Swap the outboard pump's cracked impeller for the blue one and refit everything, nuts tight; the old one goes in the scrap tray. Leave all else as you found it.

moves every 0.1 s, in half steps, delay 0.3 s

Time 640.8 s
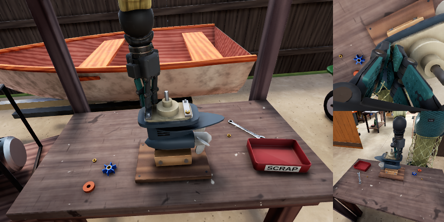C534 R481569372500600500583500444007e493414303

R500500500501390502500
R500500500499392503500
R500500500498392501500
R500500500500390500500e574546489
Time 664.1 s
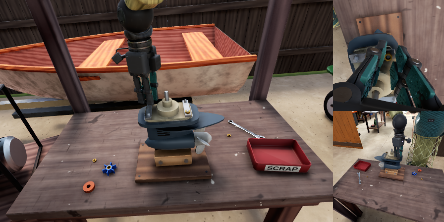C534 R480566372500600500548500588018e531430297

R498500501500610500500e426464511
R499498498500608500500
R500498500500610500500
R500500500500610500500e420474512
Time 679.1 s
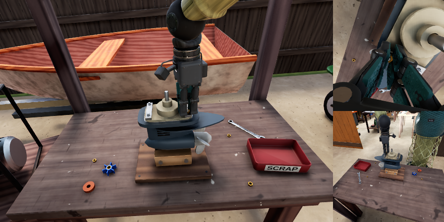C534 R510570357500600501472500596007e566448273

R500500500500404500500
R500500500500440500500
R500500500500478500500
hold
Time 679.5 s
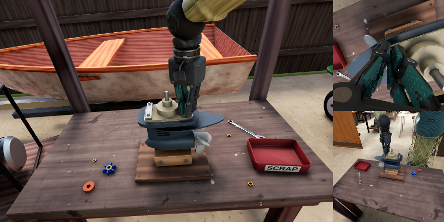C534 R510570357500600501413500550007e569453271

hold
R500500500500502500511
hold
hold
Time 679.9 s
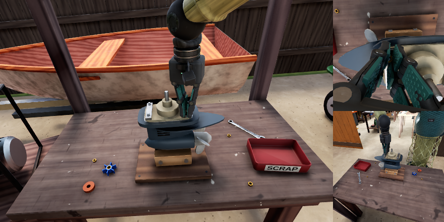C534 R510570357500600500406500533007e570455271

hold
R498500501500508500500
R498494501500544500500e497494499
R500490500500584500500
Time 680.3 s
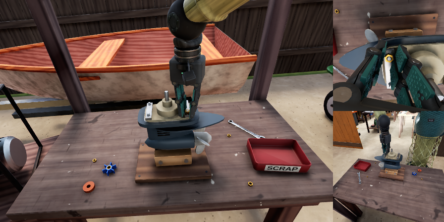C534 R510570357500600501406500533018e570454271

R499488498500602500500e466444510
R499488498500606500500e461436512
R499492498500606500500
R500498500498606501500
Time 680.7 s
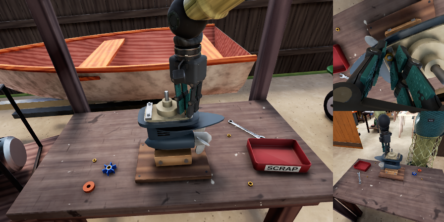C534 R510569357500600501428499569018e569453271

R502500499498604501500e470464512
R500498500500604500500e473466508
R497498499499606498500
R498498501499610498500e460460518
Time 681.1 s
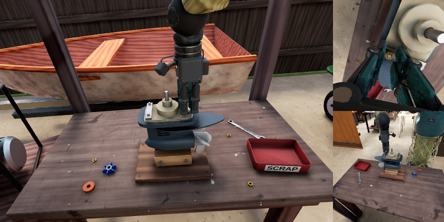C534 R510567357499600500499500600018e562441273

R498500501500610500500
R500500500500610500500e452458517
R500498500500610500500
R498498501500610500500e442456523
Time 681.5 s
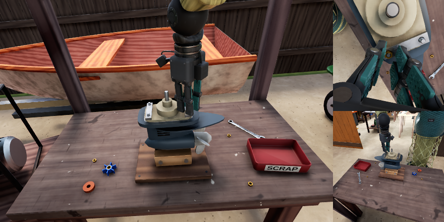C534 R510567357500600500572500569018e554433276

R496498500500612500500
R497500499500612500500e430458527
R500498500500610500500
R500498500498608501500
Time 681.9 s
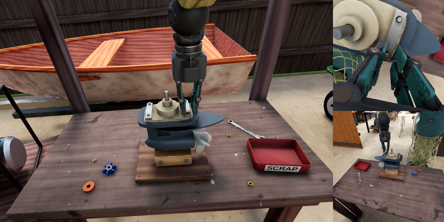C534 R510567357499600501600501493018e543423280

R500500500498610501500e424468528
R498500501500610500500
R498500501500610500500e422476528
R497502499499610498500e424484528
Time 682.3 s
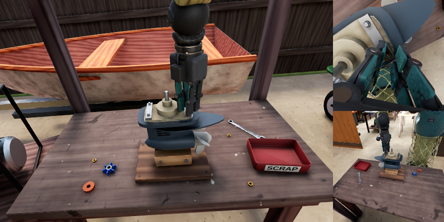C534 R510567357499600500562501422018e527414286

R497506499499610498500
R497510502500610500500
R497508502500596500500
R498506501500576500481
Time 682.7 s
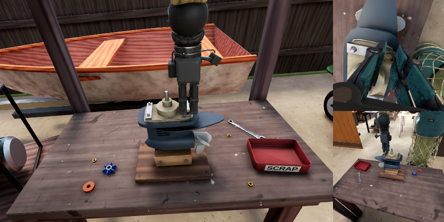C534 R510568357500600500483500401018e510409291

R500504500500546500500e476502511
R500502500500518500500
R500500500
hold
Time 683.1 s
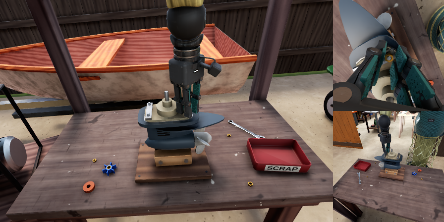C534 R510570358500600500426500432012e495409297

R500500500500484500500
R500500500500460500500
R500500500500432500500
R500500500500406500500
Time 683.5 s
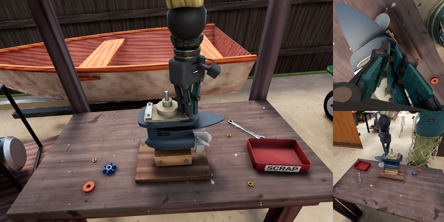C534 R510570357500600500425500434007e494409298

R500500500500394500500e578510475
R500500500500390500500
R500500500501390502500
R500500500501390502500e586526470
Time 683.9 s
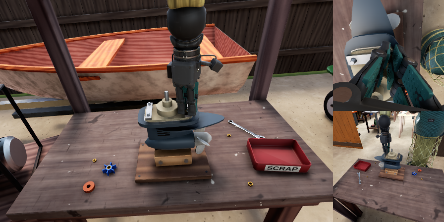C534 R510570357500600500473500404007e502409295

R500500500501390502500
R500500500499390503500e588536469
R500500500498390501500e585542469
R500500500500390500500
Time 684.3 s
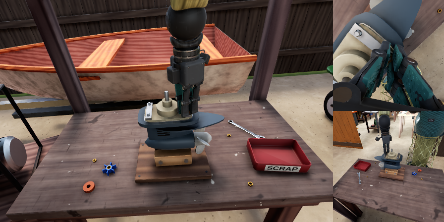C534 R510570357500600500553500415007e519413290

R500500500501390502500e578546471
R500500500501390502500
R500500500501390502500e568548474
R500500500500390500500
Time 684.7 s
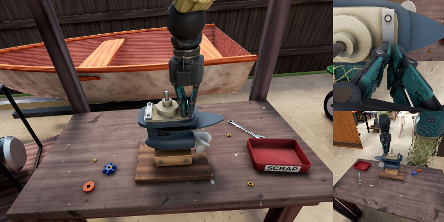C534 R510570357500600500598500482007e536421284

R500500500500390500500e555548479
R500500500500390500500
R500500500501390502500e545546482
R500500500500394500500
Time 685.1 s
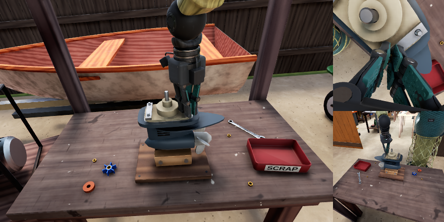C534 R510570357500600500579500561007e550430279

R500500500500394500500e533540486
R500500500500396500500
R500500500500396500500e527532487
R500500500500394500500
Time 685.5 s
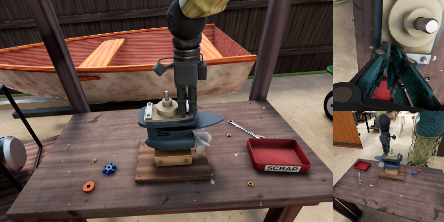C534 R510570357500600500510500600007e559439275

R500500500500394500500e524532489
R500500500500394500500
R500500500500408500500
R500500500500448500500
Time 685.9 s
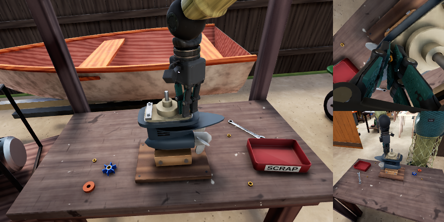C534 R510570357500600500436500577007e565446273

R500500500500484500500
hold
hold
R500500500500502500511
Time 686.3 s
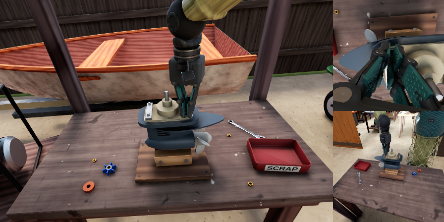C534 R510569357500600501406500533007e568451272

hold
hold
hold
R497498499500514500500e502502499
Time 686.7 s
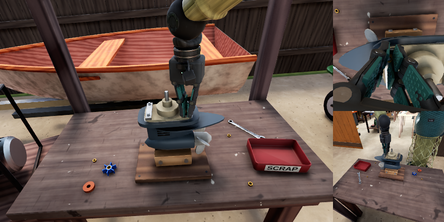C534 R510569357500600501406500533015e568451272

R497494499500554500500
R499490498500590500500e488476502
R499488498500602500500e485472502
R499490498498604501500e481470504
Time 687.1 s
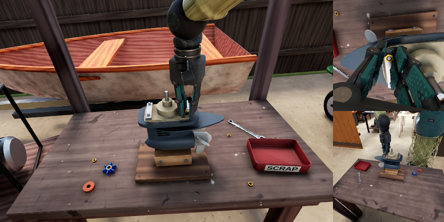C534 R510569357500600501409500542018e568451272

R502494499498606501500e478468505
R501496502500606500500
R498500501500604500500e473466513
R497498499499606498500
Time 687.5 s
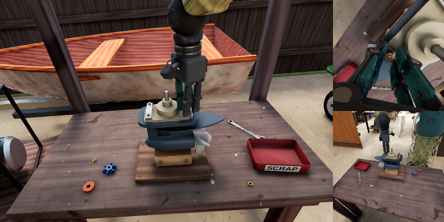C534 R510567357499600500464499593018e565445272

R499500498499608498500e467464514
R500498500500608500500
R500500500500610500500
R498498501500612500500e452456520
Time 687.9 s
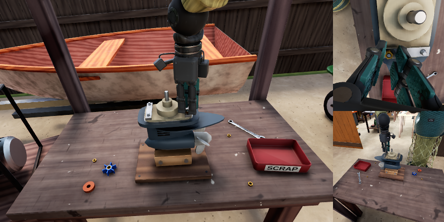C534 R510567357500600500542500591018e559437274

R496498500500610500500
R497498499500610500500
R500498500500610500500e437456523
R500500500498610501500
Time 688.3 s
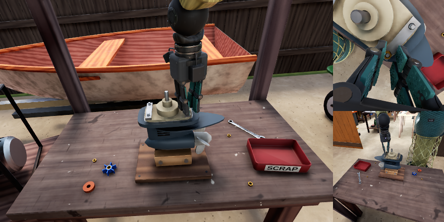C534 R510567357500600501595500530018e549428278

R500500500500610500500
R500500500500612500500e422462528
R497498499500610500500
R498498501500610500500e425472526
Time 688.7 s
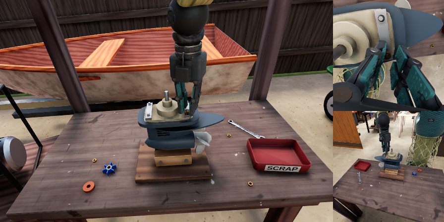C534 R510567357499600500587501450018e536419282

R498500501500610500500
R497506499498610501500
R496508500498608501500e424490533
R497510502500608500500e429496533
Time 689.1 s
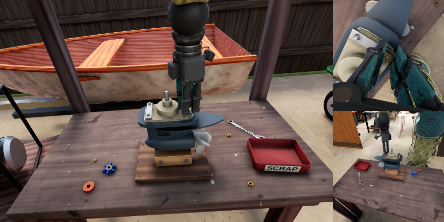C534 R510567357500600501520501402018e519411288

R498508501499592498500e439498527
R500506500500570500481
R500504500500540500500
hold
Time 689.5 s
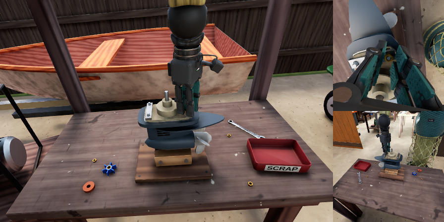C534 R510569357499600500442500418018e502409295

R500500500500502500500
R500500500500498500500
R500500500500480500500
R500500500500454500500
